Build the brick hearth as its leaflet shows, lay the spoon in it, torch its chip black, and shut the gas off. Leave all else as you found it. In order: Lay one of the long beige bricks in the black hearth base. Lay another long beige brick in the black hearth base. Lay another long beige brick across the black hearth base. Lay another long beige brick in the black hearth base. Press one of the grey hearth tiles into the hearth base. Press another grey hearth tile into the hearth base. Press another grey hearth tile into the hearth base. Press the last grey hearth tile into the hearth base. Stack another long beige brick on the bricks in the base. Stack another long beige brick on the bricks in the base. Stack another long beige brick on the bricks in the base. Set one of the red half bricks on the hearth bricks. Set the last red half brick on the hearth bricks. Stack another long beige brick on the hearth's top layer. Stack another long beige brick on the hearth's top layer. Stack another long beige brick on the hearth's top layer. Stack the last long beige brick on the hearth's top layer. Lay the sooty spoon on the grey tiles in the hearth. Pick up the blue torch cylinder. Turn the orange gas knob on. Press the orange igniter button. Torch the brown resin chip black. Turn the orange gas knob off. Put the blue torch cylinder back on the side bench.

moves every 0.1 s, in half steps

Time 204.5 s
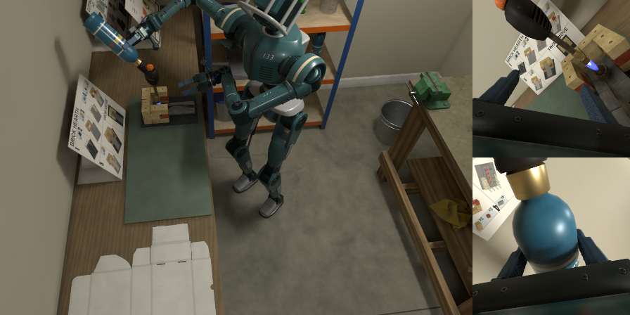C553 R381774590444505418558432456072e454771699 L441822582407521471506589545099e510798527

R510524505
R510522503
R508514503
R504504500
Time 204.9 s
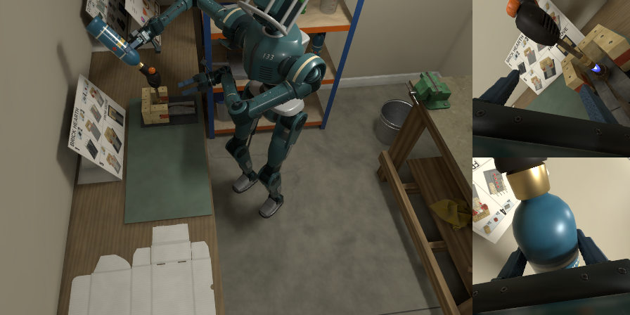C553 R382779591443506418558432456072e455774699 L441822582407521471506589545099e510798527

hold
hold
hold
hold
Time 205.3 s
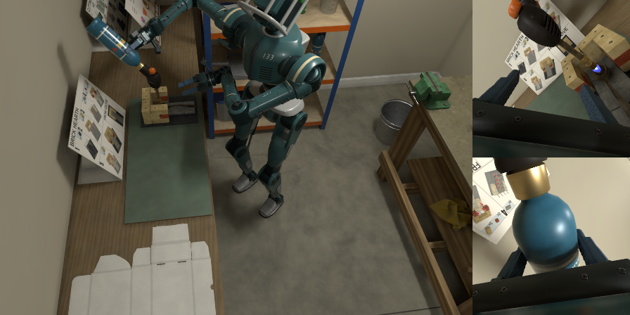C553 R382779591444506418558432455072e455775699 L441822582407521471506589545099e510798527

hold
hold
hold
hold
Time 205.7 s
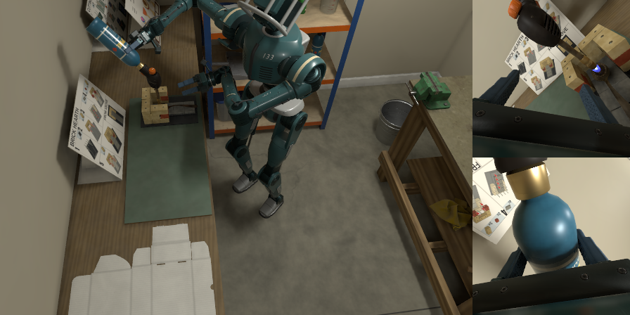C553 R382779591444506418558432455072e455775699 L441822582407521471506589545099e510798527

hold
hold
hold
hold
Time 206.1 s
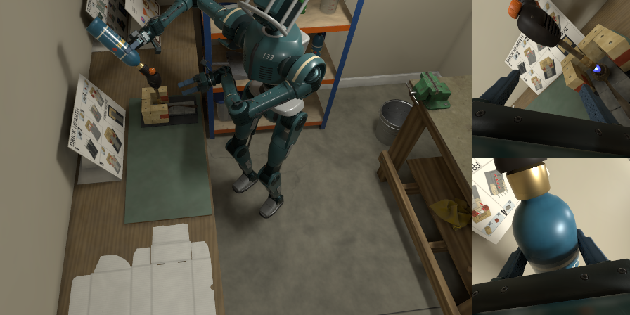C553 R382779591444506418558432455072e455775699 L441822582407521471506589545099e510798527

hold
hold
hold
hold
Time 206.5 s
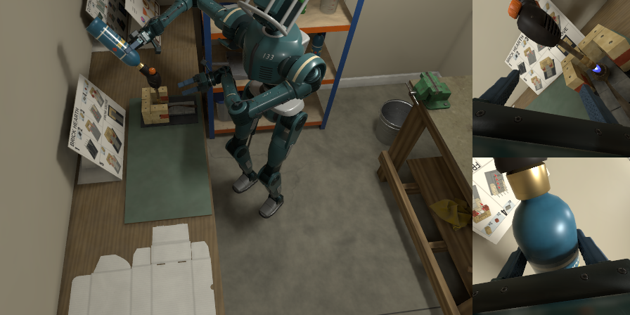C553 R382779591444506418558432456072e455775699 L441822582407521471506589545099e510798527

hold
hold
hold
hold
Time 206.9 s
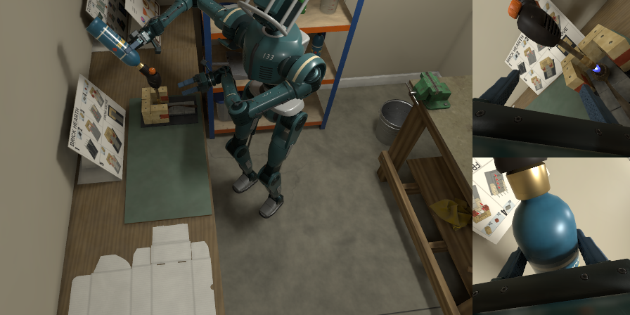C553 R382779591444506418558432456072e455775699 L441822582407521471506589545099e510798527

hold
hold
hold
hold
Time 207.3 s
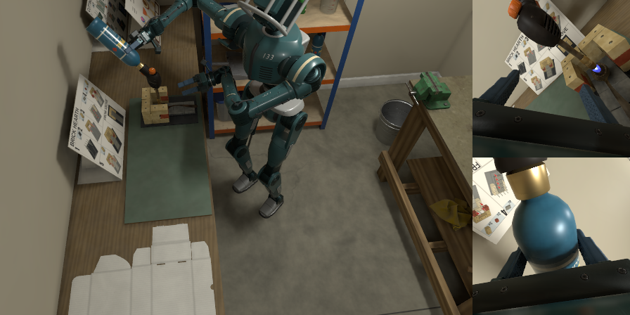C553 R382779591444506418558432455072e455775699 L441822582407521471506589545099e510798527

hold
hold
hold
hold
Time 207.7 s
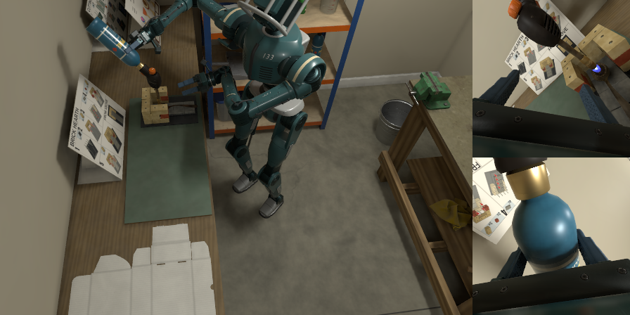C553 R382779591444506418558432455072e455775699 L441822582407521471506589545099e510798527

hold
hold
hold
hold
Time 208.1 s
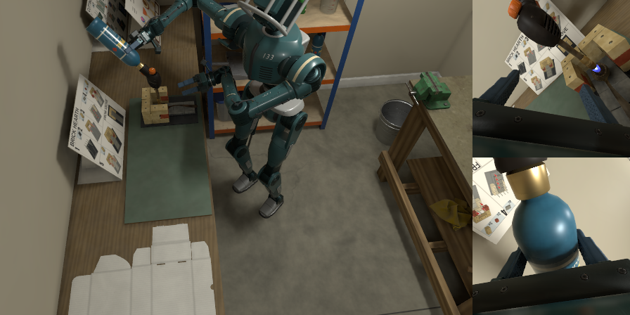C553 R382779591444506418558432455072e455775699 L441822582407521471506589545099e510798527

hold
hold
hold
hold
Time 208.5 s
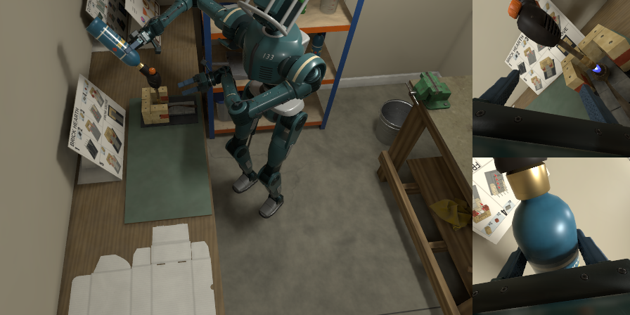C553 R382779591444506418558432455072e455775699 L441822582407521471506589545099e510798527

hold
hold
hold
hold
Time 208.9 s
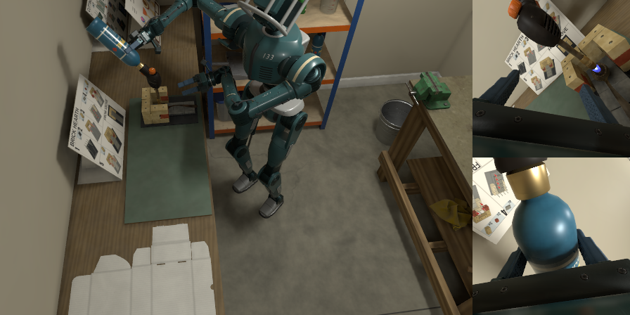C553 R382779591444506418558432456072e455775699 L441822582407521471506589545099e510798527

hold
hold
hold
hold
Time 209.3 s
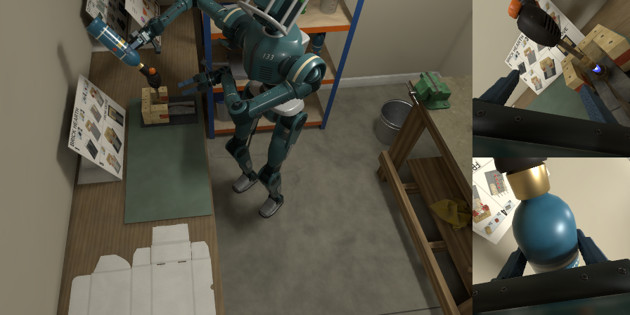C553 R382779591444506418558432455072e455775699 L441822582407521471506589545099e510798527

hold
hold
hold
hold
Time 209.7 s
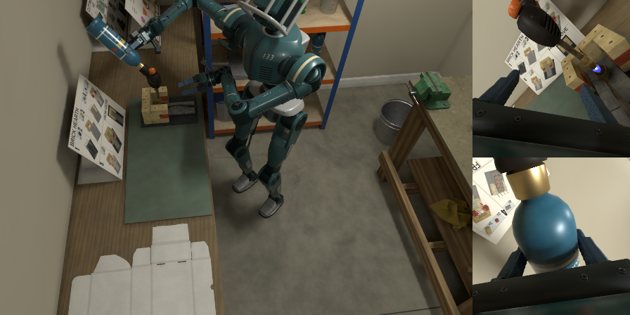C553 R382779591444506418558432456072e455775699 L441822582407521471506589545099e510798527

hold
hold
hold
hold
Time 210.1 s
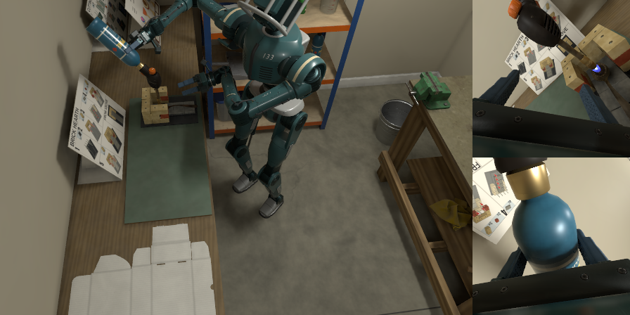C553 R382779591444506418558432456072e455775699 L441822582407521471506589545099e510798527

hold
hold
hold
hold
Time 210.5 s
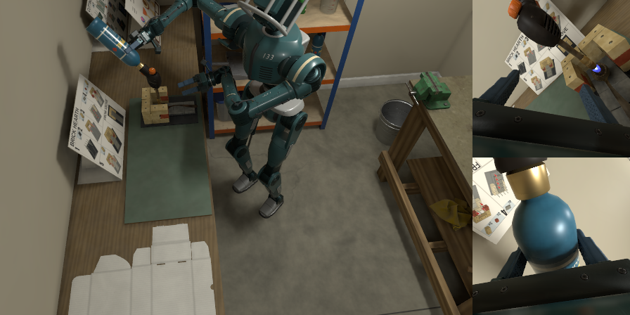C553 R382779591444506418558432456072e455775699 L441822582407521471506589545099e510798527

hold
hold
hold
hold
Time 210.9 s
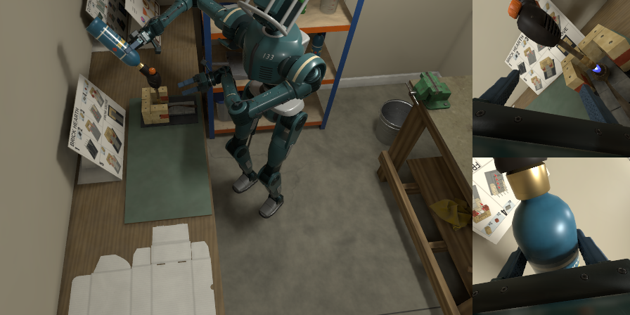C553 R382779591444506418558432455072e455775699 L441822582407521471506589545099e510798527

hold
hold
hold
hold
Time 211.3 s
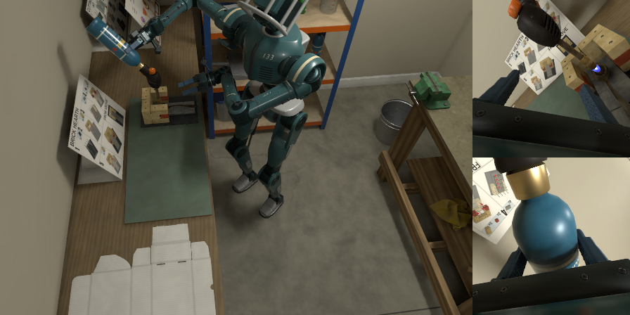C553 R382779591444506418558432456072e455775699 L441822582407521471506589545099e510798527

hold
hold
hold
hold
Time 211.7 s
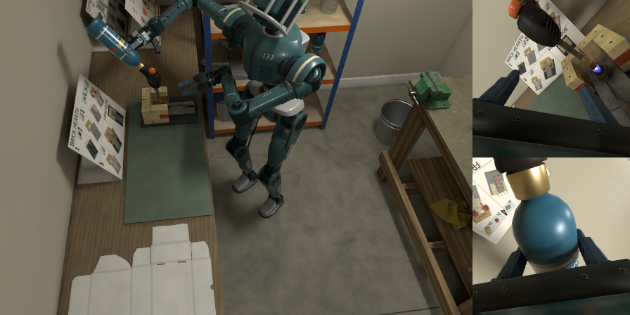C553 R382779591444506418558432455072e455775699 L441822582407521471506589545099e510798527

hold
hold
hold
hold
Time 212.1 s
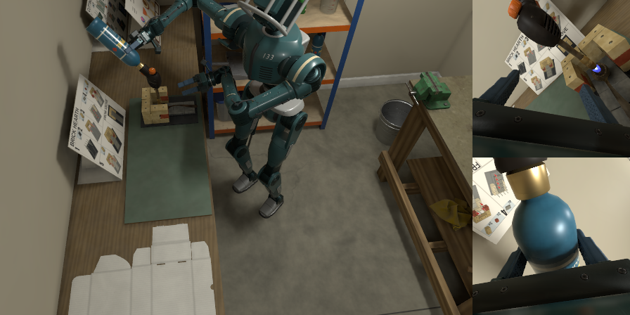C553 R382779591444506418558432456072e455775699 L441822582407521471506589545099e510798527

hold
hold
hold
hold
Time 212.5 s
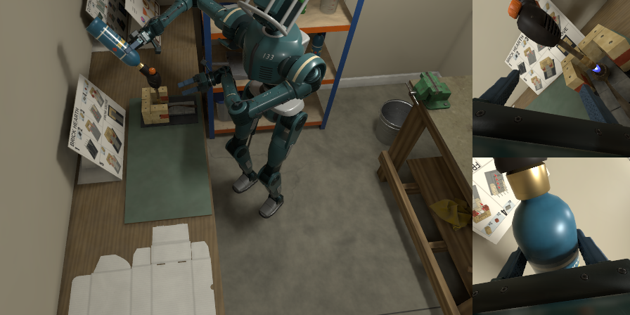C553 R382779591444506418558432456072e455775699 L441822582407521471506589545099e510798527

hold
hold
hold
hold
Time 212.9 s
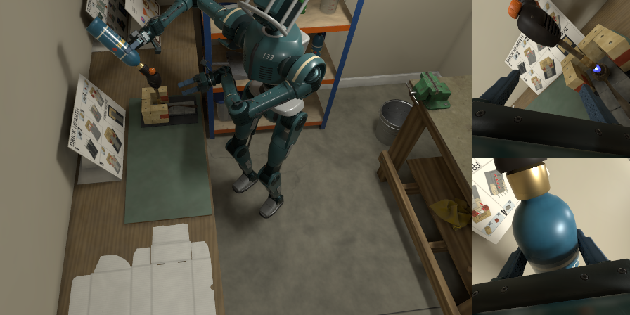C553 R382779591444506418558432456072e455775699 L441822582407521471506589545099e510798527

hold
hold
hold
hold
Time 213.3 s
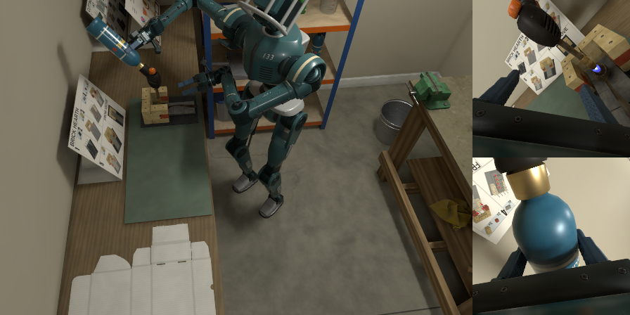C553 R382779591444506418558432456072e455775699 L441822582407521471506589545099e510798527

hold
hold
hold
hold
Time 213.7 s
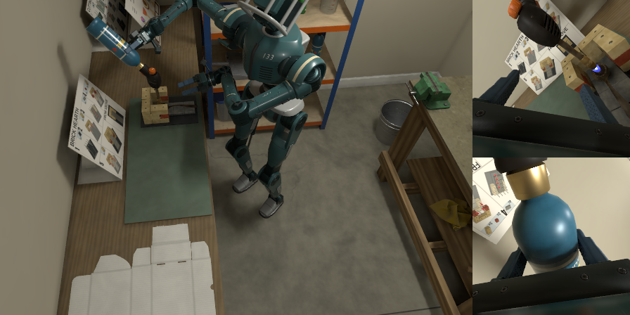C553 R382779591444506418558432456072e455775699 L441822582407521471506589545099e510798527

hold
hold
hold
hold
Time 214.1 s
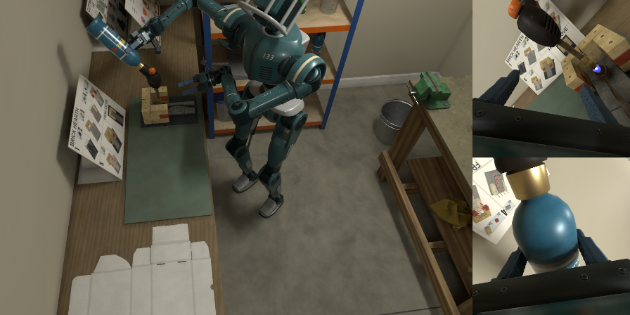C553 R382779591444506418558432456072e455775699 L441822582407521471506589545099e510798527

hold
hold
hold
hold
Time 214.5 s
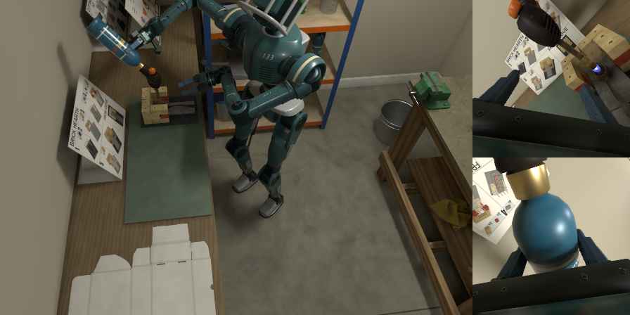C553 R382779591444506418558432456072e455775699 L441822582407521471506589545099e510798527

hold
hold
hold
hold
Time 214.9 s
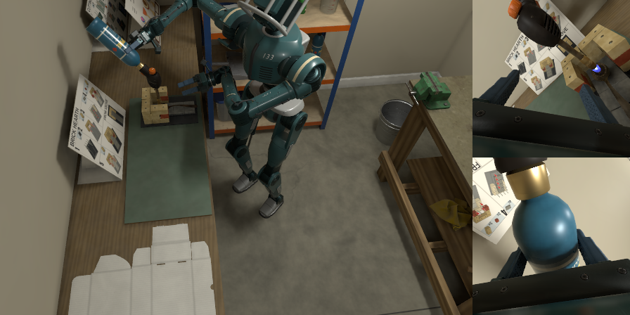C553 R382779591444506418558432456072e455775699 L441822582407521471506589545099e510798527

hold
hold
hold
hold
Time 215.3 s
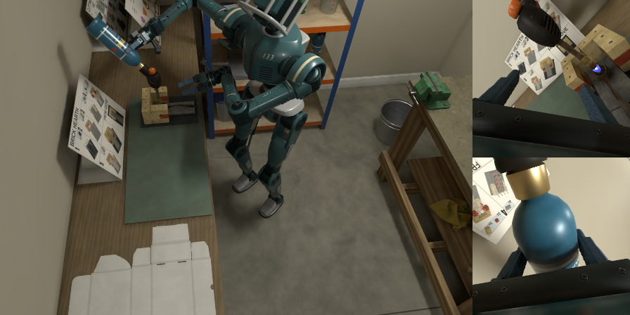C553 R382779591444506418558432455072e455775699 L441822582407521471506589545099e510798527

hold
hold
hold
hold
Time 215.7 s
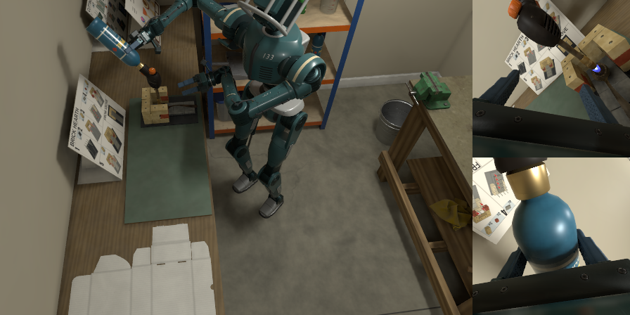C553 R382779591444506418558432456072e455775699 L441822582407521471506589545099e510798527

hold
hold
hold
hold
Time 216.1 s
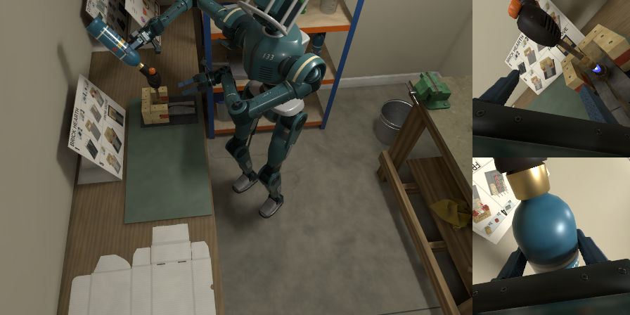C553 R382779591444506418558432455072e455775699 L441822582407521471506589545099e510798527

hold
hold
hold
hold
